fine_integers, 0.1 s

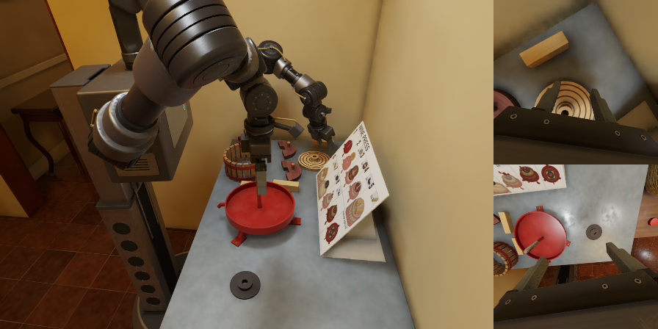R 381 -220 334, 0 0 -100, 0 -100 0, 110. L 670 332 75, 33 24 -91, 60 -80 0, 56. Base. Camera 384 -822 783, -5 82 -57, 100 2 -7
38054,-21999,33372,-31412,19,18,11000,66956,33223,7533,-27995,-9291,-6049,5597,0,0,0

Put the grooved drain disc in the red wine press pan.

38017,-22017,33384,-31411,19,8,11000,63927,31620,8513,-28010,-9289,-6029,5597,-8,0,-6
